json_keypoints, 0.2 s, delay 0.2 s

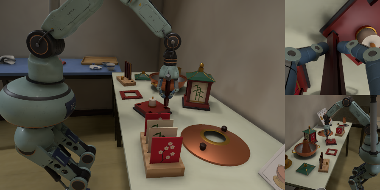R 528 -74 99, 1 0 -100, -70 71 -1, 16, tips 0 -15 146, 15 8 147, -14 8 147. Base. Camera 336 -851 411, 9 92 -37, 100 -7 5
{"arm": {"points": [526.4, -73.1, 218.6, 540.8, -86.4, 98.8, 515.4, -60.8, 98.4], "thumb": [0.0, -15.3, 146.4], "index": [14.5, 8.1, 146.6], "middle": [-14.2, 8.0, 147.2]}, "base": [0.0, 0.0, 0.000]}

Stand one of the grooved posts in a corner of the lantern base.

{"arm": {"points": [527.1, -73.4, 211.3, 535.9, -81.1, 91.4, 521.1, -66.3, 91.2], "thumb": [0.0, -12.1, 145.1], "index": [7.9, 6.2, 143.8], "middle": [-8.0, 4.2, 144.1]}, "base": [-0.1, 0.0, 0.000]}
